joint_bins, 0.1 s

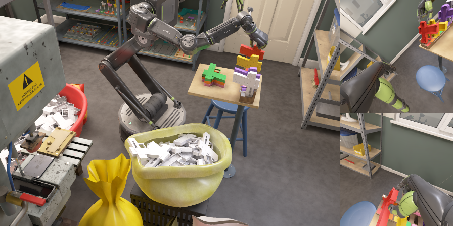R joints 74 4 -46 63 51 -76 38, 634 57 206, -10 38 -92, 97 22 -2, 25, tips 15 19 124, 16 73 125, 6 45 63, -10 43 56, -22 42 50. L joints 90 89 -60 132 85 -86 43, 366 340 261, 0 0 -100, -100 0 0, 96, tips 15 12 123, 21 -106 124, 4 -106 125, -13 -107 122, -28 -104 102. Torso joints 332. Base. Camera 899 -1493 975, -34 68 -65, 88 48 4

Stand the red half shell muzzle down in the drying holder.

126 129 129 128 129 130 128 27 128 128 128 128 128 128 128 128 128 128 128 128 128 128 128 128 128 128 128 128 128 128 255 128 128 128 128 128 128 128 128 128 128 128 128 128 128 128 128 128 128 128
